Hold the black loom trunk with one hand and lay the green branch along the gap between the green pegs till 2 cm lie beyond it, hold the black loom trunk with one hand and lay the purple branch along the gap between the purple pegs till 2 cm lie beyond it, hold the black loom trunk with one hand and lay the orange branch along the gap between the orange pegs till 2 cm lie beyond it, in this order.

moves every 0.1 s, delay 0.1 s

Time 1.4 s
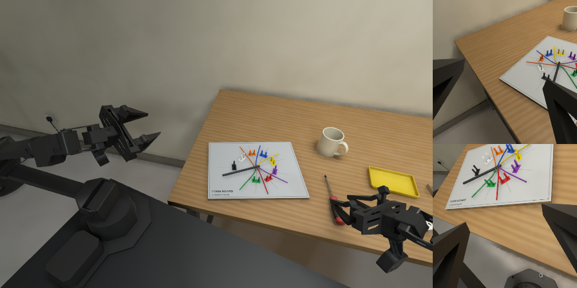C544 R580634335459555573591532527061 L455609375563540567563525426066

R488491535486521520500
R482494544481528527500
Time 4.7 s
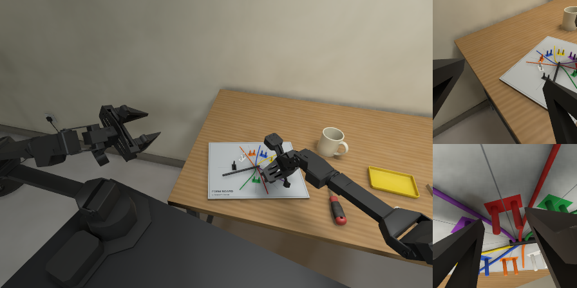C544 R548671385473588538412493454035 L455609375563540567563525426066

hold
hold
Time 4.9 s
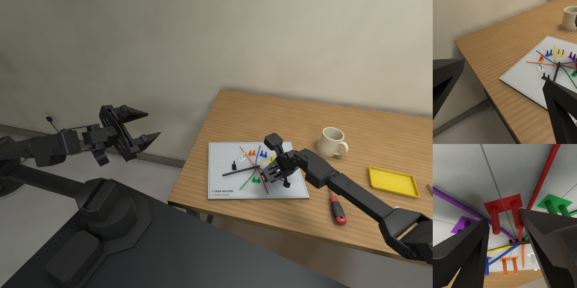C544 R548671385473588538412493454022 L455609375563540567563525426066

hold
R498482504504501502500
R498477499505500503500
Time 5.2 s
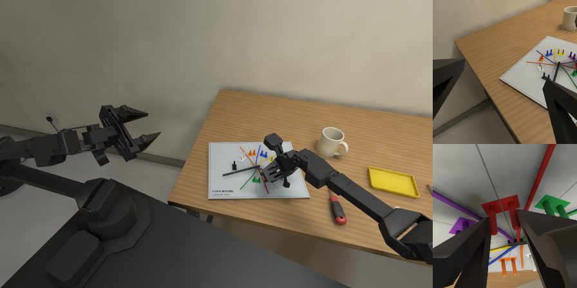C544 R548671385473588538412493454023 L455609375563540567563525426066

R499475491
R502476480
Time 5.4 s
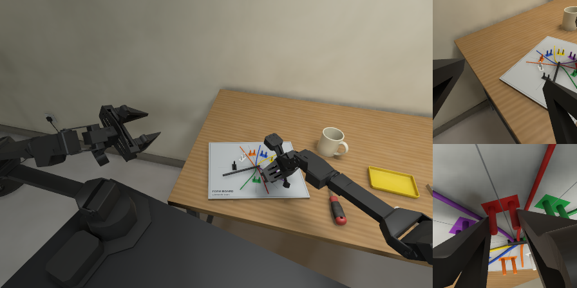C544 R548671384472588539412493454023 L455609375563540567563525426066

R504476472
R505477468
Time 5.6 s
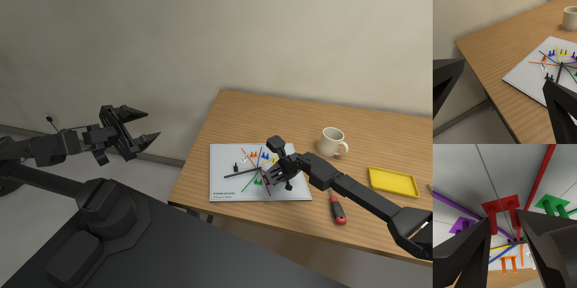C544 R550671380472588539412493454023 L455609375563540567563525426066

R505477466
R506479466
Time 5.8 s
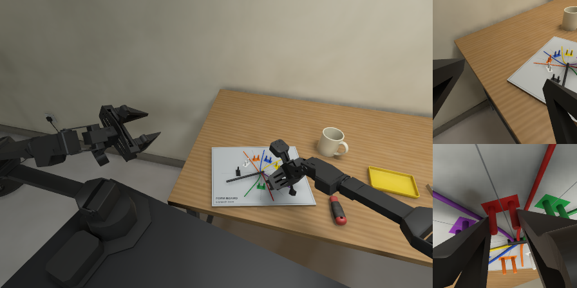C544 R552671375473588539412493454023 L455609375563540567563525426066

R507480466
R508480467
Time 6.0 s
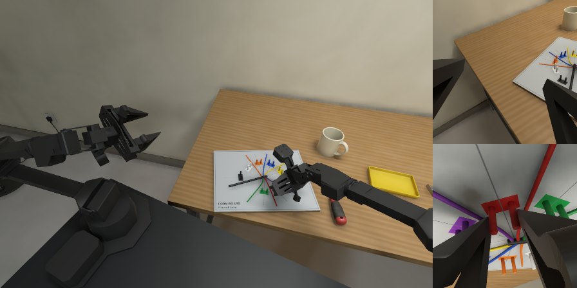C544 R554671370472588540412493454023 L455609375563540567563525426066

R507481469
R504481474
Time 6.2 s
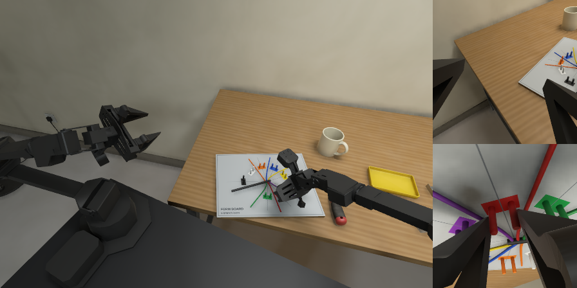C544 R556671365472587540412493454023 L455609375563540567563525426066

R501481481
hold
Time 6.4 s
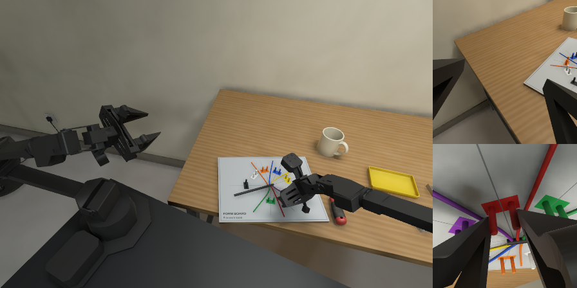C544 R558672362472587540412493454023 L455609375563540567563525426066

hold
hold
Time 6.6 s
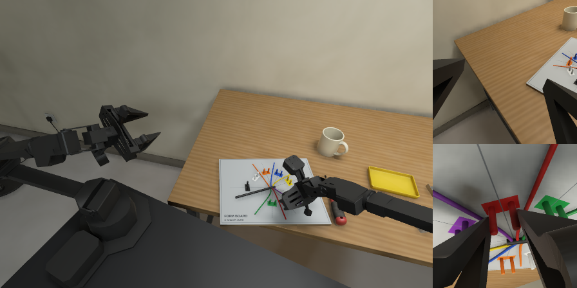C544 R558672360473588540412493454023 L455609375563540567563525426066

hold
L501496500500500499500
L503498498498500499500
L507502493494500499500
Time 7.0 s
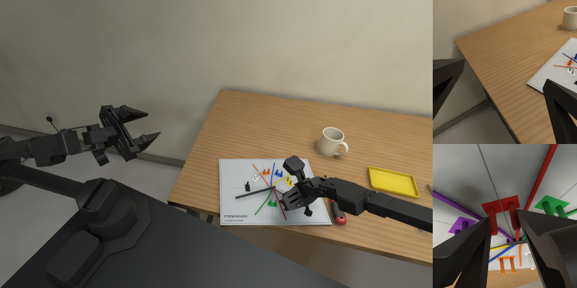C544 R558672360473588540412493454023 L455609375563540567563525426066

L513508486489501500500
L518515479482501500500
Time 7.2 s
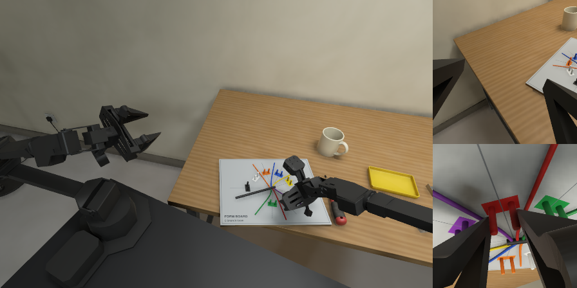C544 R558672360473588540412493454023 L456610374563542566563522426066

L522520473476499500500
L525525466469496500500
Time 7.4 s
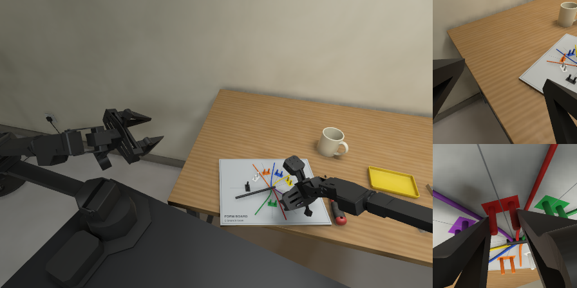C544 R558672360473588540412493454023 L458614371563549561562516423066

L528529461462492500500
L531532456455488499500
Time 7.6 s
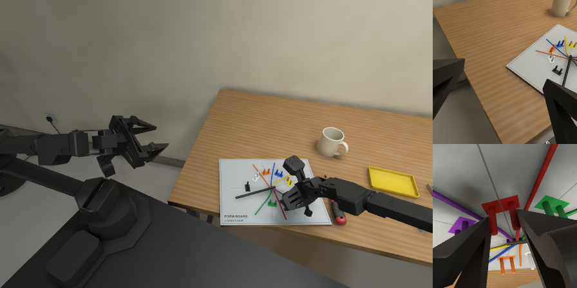C544 R558672360473588540412493454023 L462619366561559553564503424066

L533533453449481499500
L536532452444473498500
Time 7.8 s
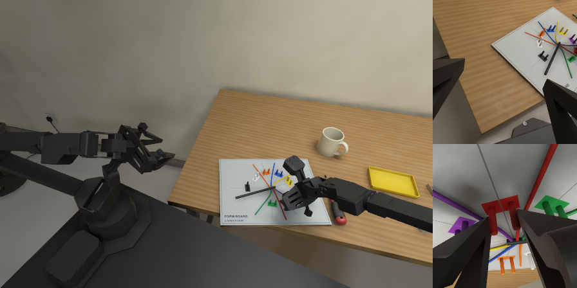C544 R558672360473588540412493454023 L466625359557571541569485429066

L541530452441466497500
L546526455439458496500
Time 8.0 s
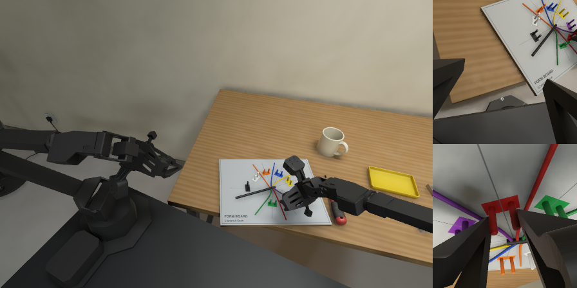C544 R558672360473588540412493454023 L471632352551582526579467449066

L552521463439451496500
L557518474440445496500
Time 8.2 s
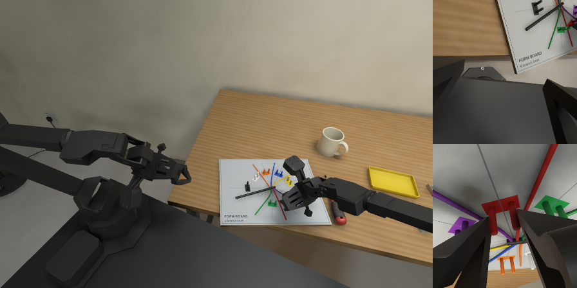C544 R558672360473588540412493454023 L477637345548587510587455482066

L560516489442440496500
L561515505445435496500
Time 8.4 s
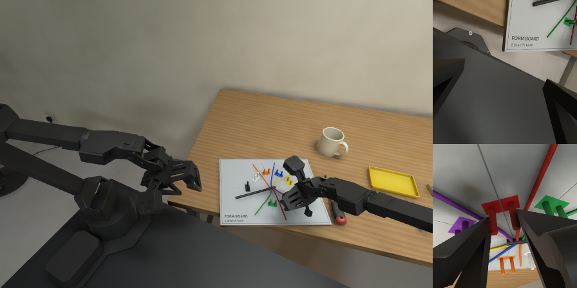C544 R558672360473588540412493454023 L485641340547588495587455523066

L559515520449432497500
L555517531455433498500
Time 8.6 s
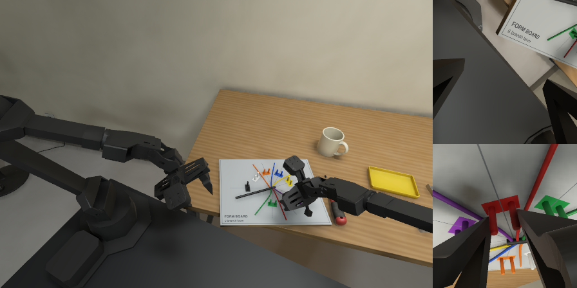C544 R558672360473588540412493454023 L493645340550585486571469563066

L547519540460436499500
L539520544466440500500
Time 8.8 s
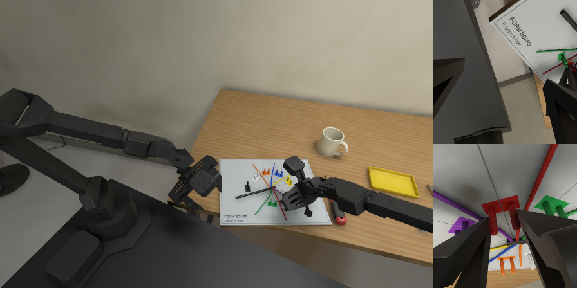C544 R558672360473588540412493454023 L501649345555582485542488590066

L530520546471446500500
L523518543477453500500
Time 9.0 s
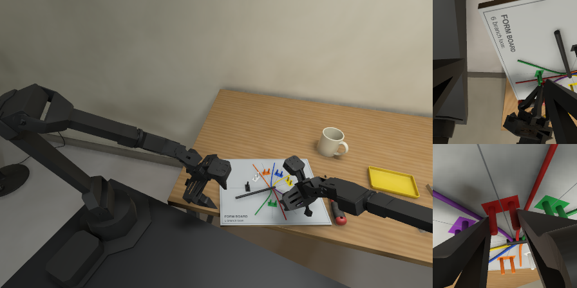C544 R558672360473588540412493454023 L506653351558581488511507599066

L516515537482463499500
L512510529488472499500
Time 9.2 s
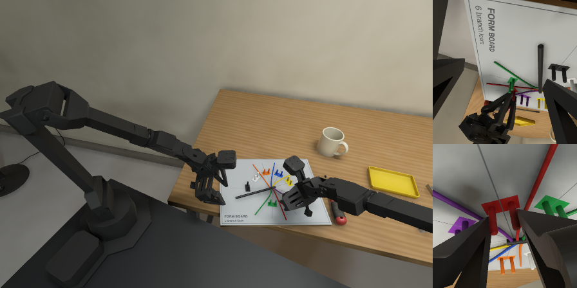C544 R558672360473588540412493454023 L508657357559580492487519597066

L509504520493482498500
hold
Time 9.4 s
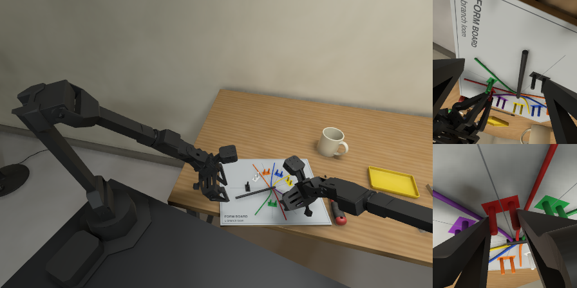C544 R558672360473588540412493454023 L509660361559580495473526593066

hold
L506494506500498498500
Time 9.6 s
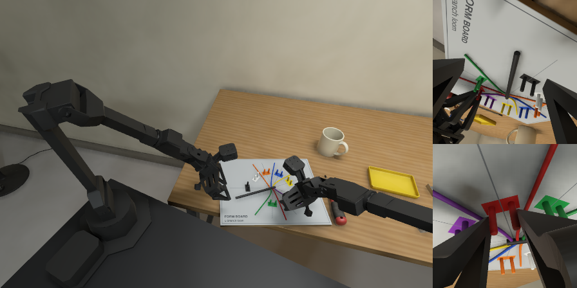C544 R558672360473588540412493454023 L509661362560580496469527591066

hold
R494481501503500502511 L508495505500499499475
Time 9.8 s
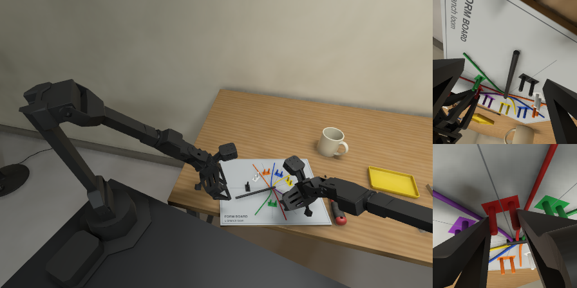C544 R558672360473588540412493454023 L509661362560580497468528591066

R497480504 L512497503
R499480506 L518500503500498500465
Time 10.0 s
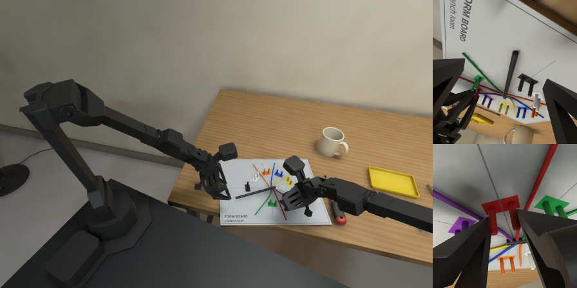C544 R558672360473588540412493454028 L510661362560580497468528591064

L525504505500496501500
R500477507503500502503 L530508507500495502496
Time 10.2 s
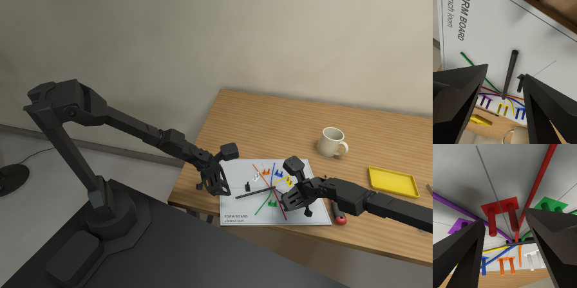C544 R558672360473588539412493454034 L511662363559581497466528590029

R501472505 L531511508501496501500
R500463502503501502500 L528514508501498500497
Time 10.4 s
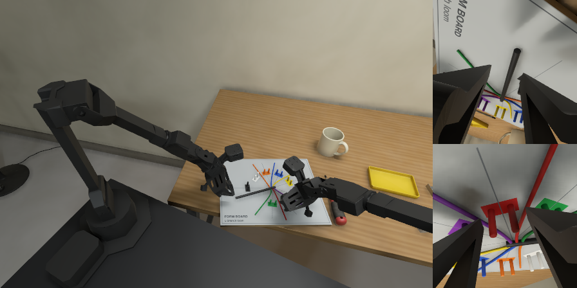C544 R559672360473588538412493454037 L515664364557582498462528588025

R494449500502504504500 L523514506
R487445496499511506500 L518512505501499498500
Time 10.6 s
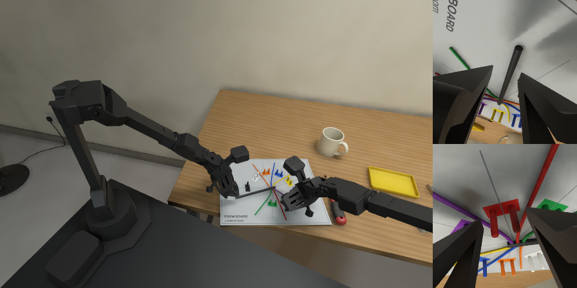C544 R559670359473589538411493454037 L518668365556583499461527588022

R477453494493521508500 L514510504
R467462492489529510503 L511507503
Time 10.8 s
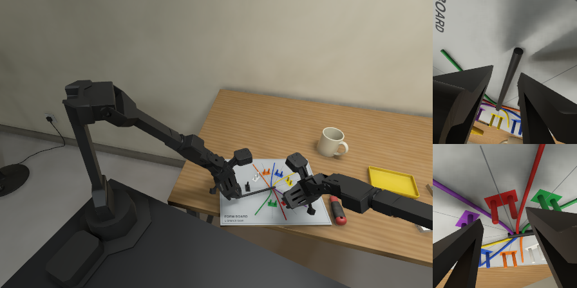C544 R559665358475590537408490461037 L520671365556583499461527588022

R462469491486535511500 L510504503
R461478490484539511500 L509501503501499498497
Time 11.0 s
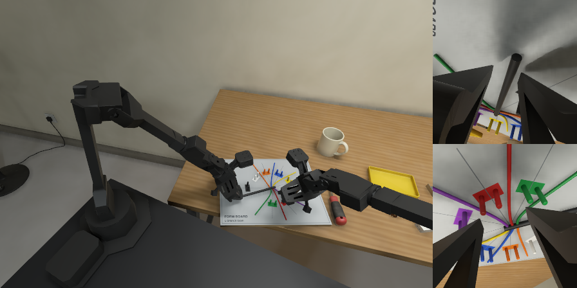C544 R554661356476591534404483479040 L520673365556583499461527588022

R462484490484541510500
R462487491484541509500 L506498501501500498480
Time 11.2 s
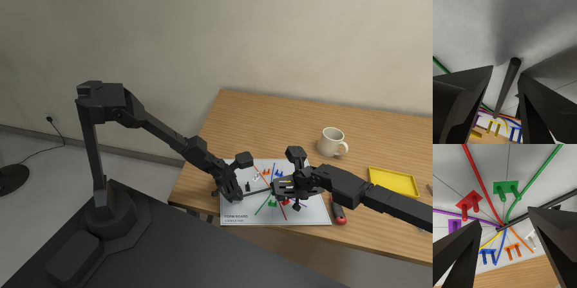C544 R549660354479593530403476504040 L521673366556583500461527588019

R462490491485542508500
R464493491487539507500 L505497500
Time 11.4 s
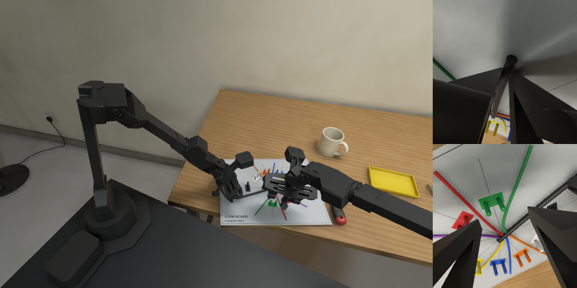C544 R545659353481595526406474523040 L521673366556583500460527588007

R469493493490532505500 L504497500500500499500
R476492495493523504500
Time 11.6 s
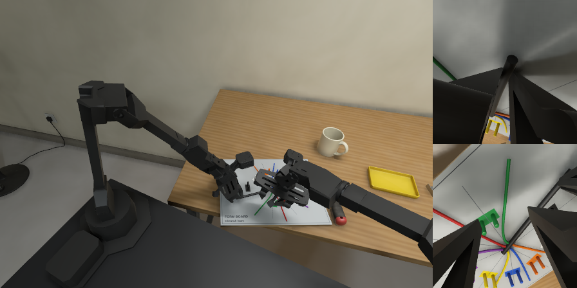C544 R539660350484597521418475552040 L521673366557582500461527588007

R485490499497513503500 L504497500
R491489501
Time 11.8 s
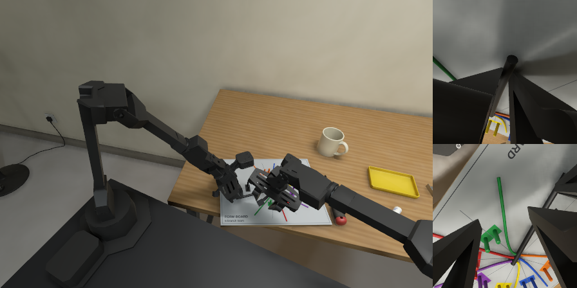C544 R536661349486597518425478562040 L521673366557582500461527588007

hold
hold
